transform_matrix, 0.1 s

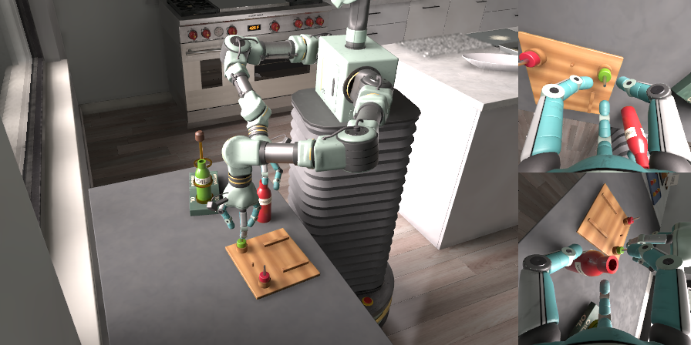R 393 296 127, 6 78 -63, 89 24 39, 74, tips 0 -45 147, 39 23 147, -39 23 146. L 484 433 93, 0 0 -100, 85 -53 0, 41, tips 0 29 147, 25 -14 147, -24 -14 146. Base. Camera 623 1353 880, -17 -82 -55, -98 20 0
right matrix: -0.456 0.888 0.061 0.393 0.580 0.244 0.778 0.296 0.675 0.390 -0.626 0.127; gripper: 0.074; thumb: 0.000 -0.045 0.147; index: 0.039 0.023 0.147; middle: -0.039 0.023 0.146
left matrix: 0.529 0.848 -0.001 0.484 0.848 -0.529 -0.001 0.433 -0.001 -0.001 -1.000 0.093; gripper: 0.041; thumb: 0.000 0.029 0.147; index: 0.025 -0.014 0.147; middle: -0.024 -0.014 0.146
base: 0.000 0.000 0.000

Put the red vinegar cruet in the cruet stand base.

right matrix: -0.456 0.888 0.062 0.393 0.575 0.241 0.782 0.296 0.679 0.392 -0.621 0.104; gripper: 0.062; thumb: 0.000 -0.038 0.146; index: 0.030 0.018 0.146; middle: -0.030 0.018 0.145
left matrix: 0.530 0.848 -0.001 0.483 0.848 -0.530 -0.001 0.433 -0.001 -0.001 -1.000 0.093; middle: -0.025 -0.015 0.147
